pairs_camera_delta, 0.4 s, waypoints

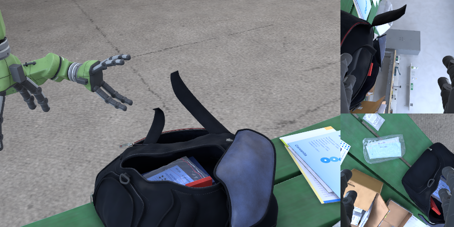R -317 19 813, 6 85 53, 36 -51 78, 126, tips 18 -74 147, 18 74 147, -18 74 147, -18 -74 147. L -134 -90 1158, 92 22 -33, 1 -85 -52, 126, tips 18 74 147, 18 -74 147, -18 -74 147, -18 74 147. Camera 850, -6 -85 -53

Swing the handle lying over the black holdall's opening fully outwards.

R: position x=+0 y=+0 z=+0 rotation rx=+0.0 ry=+0.1 rz=-0.1 | L: position x=-6 y=-7 z=-1 rotation rx=-0.1 ry=+0.2 rz=-0.1 middle middle_x=+0 middle_y=+0 middle_z=+0
